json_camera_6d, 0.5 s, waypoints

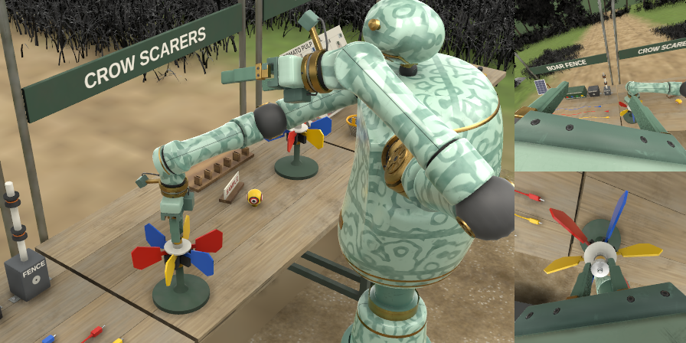R -198 152 1756, 0 86 50, 11 -50 86, 29. L -13 -155 1219, -82 3 57, 57 0 82, 110. Base. Camera 1221, 0 -86 -51
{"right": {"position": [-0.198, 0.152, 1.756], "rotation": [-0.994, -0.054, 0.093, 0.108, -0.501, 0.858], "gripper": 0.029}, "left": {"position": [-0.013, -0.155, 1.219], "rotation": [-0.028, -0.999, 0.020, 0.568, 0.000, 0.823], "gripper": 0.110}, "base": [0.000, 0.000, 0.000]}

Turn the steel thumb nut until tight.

{"right": {"position": [-0.198, 0.152, 1.756], "rotation": [-0.430, -0.457, 0.778, 0.903, -0.216, 0.372], "gripper": 0.024}, "left": {"position": [-0.013, -0.155, 1.220], "rotation": [-0.029, -0.999, 0.025, 0.568, 0.004, 0.823], "gripper": 0.110}, "base": [0.000, 0.000, 0.000]}
